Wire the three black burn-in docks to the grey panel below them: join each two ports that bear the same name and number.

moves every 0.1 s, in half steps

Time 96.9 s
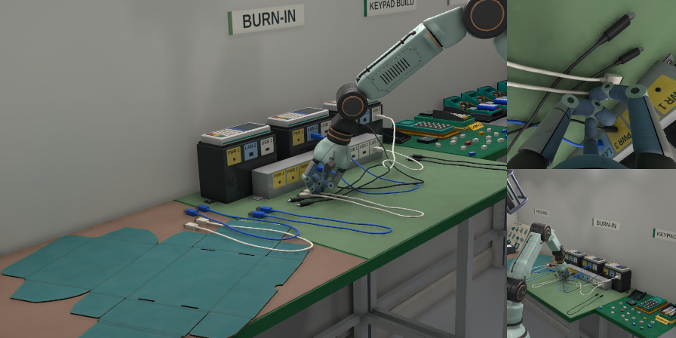C516 R534630656468594514429466562008t500519611i508503630m492504631e627527633

R500456509506500496500m493506503
R501458516506500496500m498501500
R500472518504500495500t500494502m501499499
R499486515
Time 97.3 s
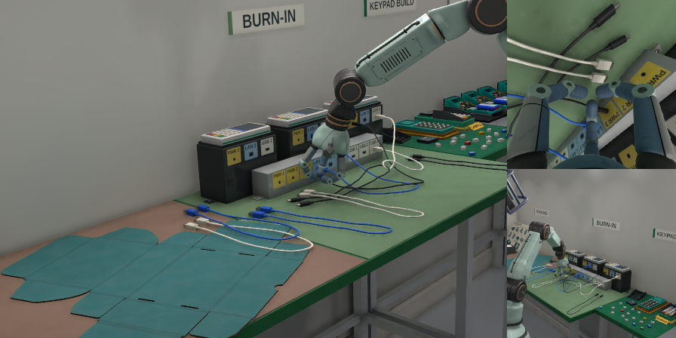C516 R534622659470594518428466561016t500485632i514508633m485509633e629525633

R500494509
hold
hold
hold
Rt500505505
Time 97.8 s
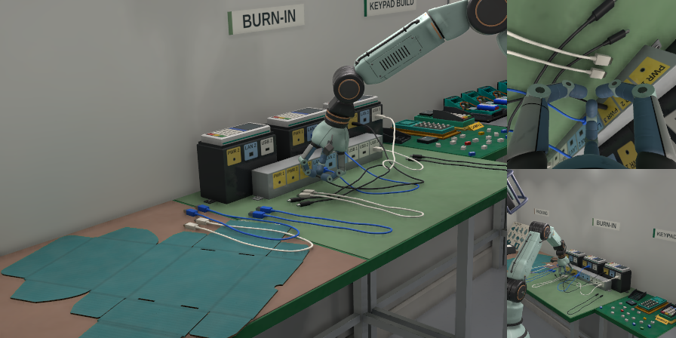C516 R534621660470594518428466561016t500484633i514508633m486508633e629525633

Rt500506504
Rt500513495
Rt500514493
Rt500513492
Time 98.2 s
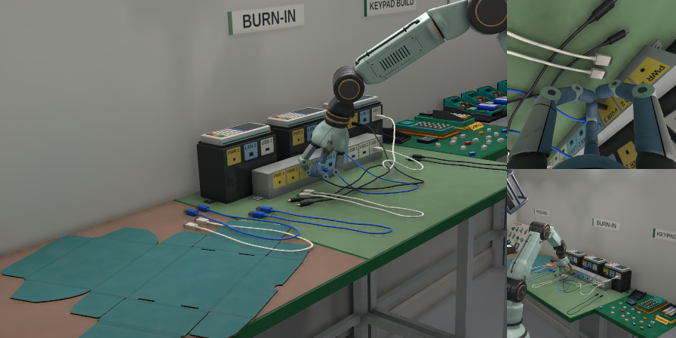C516 R534621660470594518428466561006t500499630i514508633m486508633e629525633

Rt500513491
Rt500512491
Rt500512490
Rt500511489
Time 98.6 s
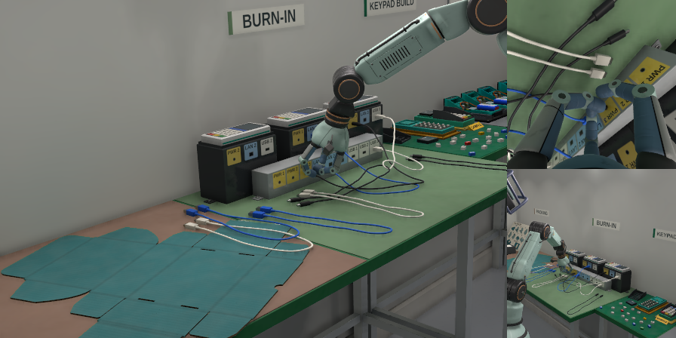C516 R534621660470594518428466561015t500515619i514508633m486508633e629525633

Rt500510489
Rt500509488
Rt500508488
R501500498503500499500t500505491
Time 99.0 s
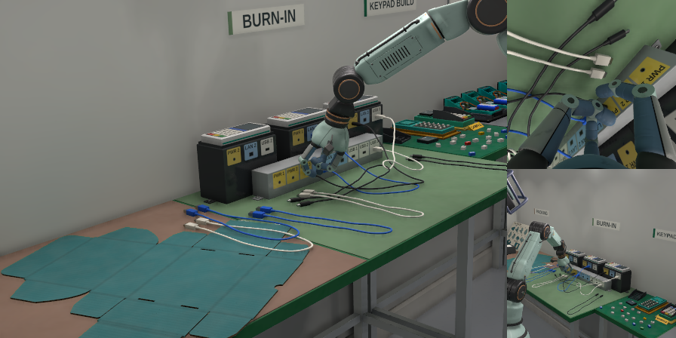C516 R534621660471594518428466560023t500526604i514508633m486508633e629525633

R501504494508496493500
R500506491516492485500t500501498
R501510489521490483500
R502510487522492482500
